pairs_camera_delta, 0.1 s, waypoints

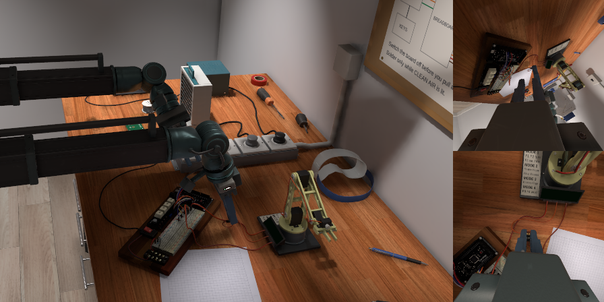R 14 160 1283, 20 77 60, 33 53 -78, 7. L -84 21 1332, 45 88 -16, 89 -44 7, 14. Camera 1619, 9 -84 -54

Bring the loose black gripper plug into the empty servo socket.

R: position x=+0 y=-2 z=-2 rotation rx=+0.4 ry=+0.0 rz=+0.1 grip=-3 | L: position x=+1 y=-2 z=-1 rotation rx=+0.5 ry=+0.6 rz=+0.1
